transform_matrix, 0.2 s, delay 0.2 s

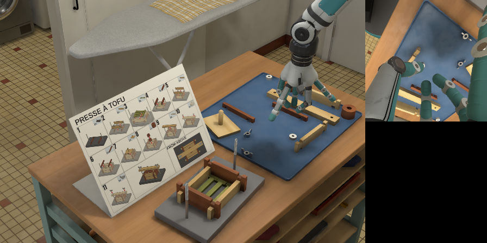R 491 59 190, 0 1 -100, 88 -47 0, 23, tips 0 -20 146, 109 -35 133, 11 16 146, -11 16 147, -111 -36 131. Base. Camera 15 1333 1086, 46 -67 -59, -82 -57 -1
matrix: 0.474 0.880 0.004 0.491 0.880 -0.474 0.008 0.059 0.009 0.000 -1.000 0.190; gripper: 0.023; thumb: 0.000 -0.020 0.146; index: 0.109 -0.035 0.133; middle: 0.011 0.016 0.146; ring: -0.011 0.016 0.147; little: -0.111 -0.036 0.131
base: 0.000 0.000 0.000

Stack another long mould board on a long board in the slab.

matrix: 0.206 0.979 -0.004 0.461 0.979 -0.206 -0.002 -0.036 -0.003 -0.003 -1.000 0.154; index: 0.113 -0.036 0.129; little: -0.113 -0.037 0.129
